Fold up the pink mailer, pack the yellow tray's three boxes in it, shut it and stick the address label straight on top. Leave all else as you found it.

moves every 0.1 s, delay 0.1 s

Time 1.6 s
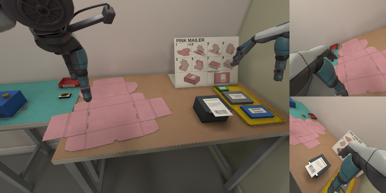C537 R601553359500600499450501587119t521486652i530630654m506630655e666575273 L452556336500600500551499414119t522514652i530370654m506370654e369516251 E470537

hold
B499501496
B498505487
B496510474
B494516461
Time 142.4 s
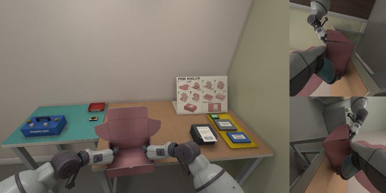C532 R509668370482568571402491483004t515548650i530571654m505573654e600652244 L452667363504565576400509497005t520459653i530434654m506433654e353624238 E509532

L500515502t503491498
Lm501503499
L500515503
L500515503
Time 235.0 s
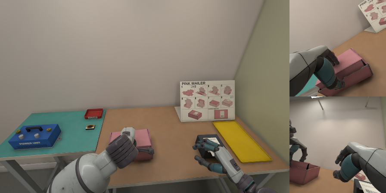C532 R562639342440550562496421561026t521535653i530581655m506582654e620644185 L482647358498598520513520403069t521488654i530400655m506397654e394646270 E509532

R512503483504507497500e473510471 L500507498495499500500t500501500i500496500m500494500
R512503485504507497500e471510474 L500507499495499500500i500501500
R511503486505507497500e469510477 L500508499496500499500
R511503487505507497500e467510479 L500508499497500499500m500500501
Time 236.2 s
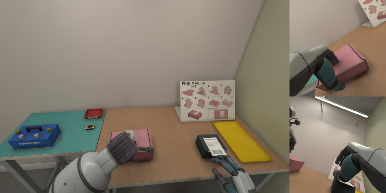C533 R577642329470541586500410543026t521535653i530581655m506582654e578657162 L482651356499599511514511402076t521490653i530394654m506394655e396647270 E509532

R507505503504505498500e474507506 L500483500499505500500t500496500i500506501m500503500
R508506504503505498500e483505506 L499486501499510500500i500505500m500505500
R510507505503505498500e491504506 L496489502499514501500t500496500i500504500m500505500
R511507507503504498500e490505509 L494491503498517501500t500496500i500505500m500505500
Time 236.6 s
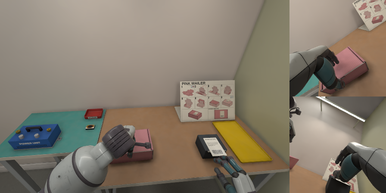C532 R582645330479537591500407538026t521535653i530581655m506582654e566660165 L481643356499600509500509400066t522487653i529400655m506400655e392643274 E509532

R513508508502504498500e485507514 L492491504498518500500t500496500i500505500m500506500
R513509509502504498500e482507516 L489491506498519500500t500496500i500505500m500506500
R514510510503504498500e483507518 L486492507498519500500t500496500i500506500m500506500
R515510512503504498500 L484491508499518500500t500496500i500506500m500506500
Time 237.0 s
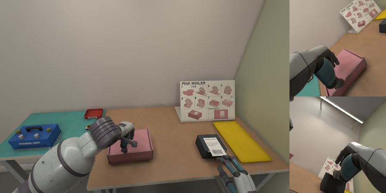C532 R587648334485534593500406534026t521535653i530581655m506582654e561662169 L478640358500600507475506403056t522482653i529405655m506406655e383637275 E509532

R515512513502505498500 L482493508499518500500t500496500i500506500m500506500
R515511514502505498500 L480493510499519500500t500495500i500506500m500506500
R513510514502504498500 L477494511498519500500t500495500i500506500m500506500
R511508512502503498500 L475495512498519500500t500495500i500506500m500506500
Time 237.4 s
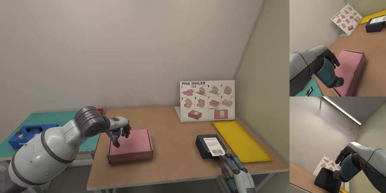C532 R595653341492530595499405530026t521535653i530581655m506582654e553666182 L469636362500600504446504416041t522476654i529415655m506415655e368624275 E509532

R506505507501502499500 L473495513498518500500t500495500i500506500m500506500
R502502502 L472495514498518500500t499495500i500506500m500506500
L470496514498519500500t499494500i500506500m500506500
L468497515498519501500t500494500i500507500m500506500
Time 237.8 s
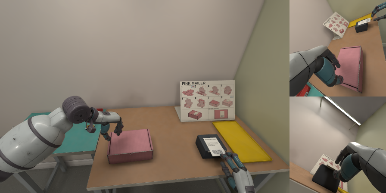C532 R596654342494529596498404529026t521535653i530581655m506582654e551667185 L458635367500600502427502431029t521471654i529421655m506422655e361615275 E509532

L467499516499518501500t500494500i500507500m500506500
L469499515499517500500t500494500i500507500m500506500
L480500509499510500500t500494499i500507499m500506499
L494500504499503500500t500494499i500507499m500506499
